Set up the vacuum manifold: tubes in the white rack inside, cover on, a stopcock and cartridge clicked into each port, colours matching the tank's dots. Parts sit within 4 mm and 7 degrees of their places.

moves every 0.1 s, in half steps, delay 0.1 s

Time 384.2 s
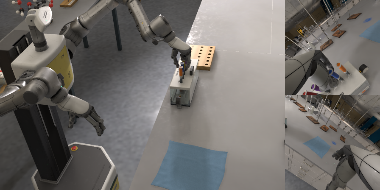C538 R428724495500600500596500472104t509490633i525612635m507613635r489613631e326710501 L526753624500600500408500538017t515473634i516425635m507454573r489455566e455686710

Li500501500m500500504r500501504
Lm500500503
Lm500499502r500501501
hold
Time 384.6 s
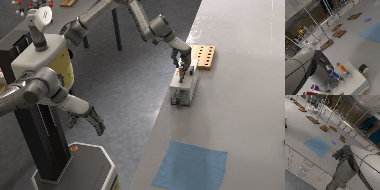C538 R428724495500600500596500472104t509490633i525612635m507613635r489613631e326710501 L526753624500600500408500538017t515473634i517426635m507453580r489457571e455686710

Lm500499501
hold
L498494502
L498476502e495492491
L498454502e489484491
L496434500500498500500e487480487
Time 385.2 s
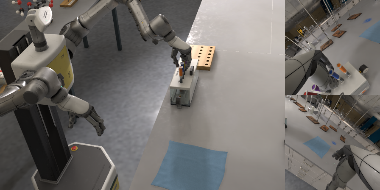C538 R429725495500600500596500472104t509490633i525612635m507613635r489613631e326710501 L526749624500600500408500538017t515473634i517426635m507453580r489457571e454684709

L493428493500494500500e486480478
L488454477500484500500e488482461
L484492462500478500500
L486536464500480500500
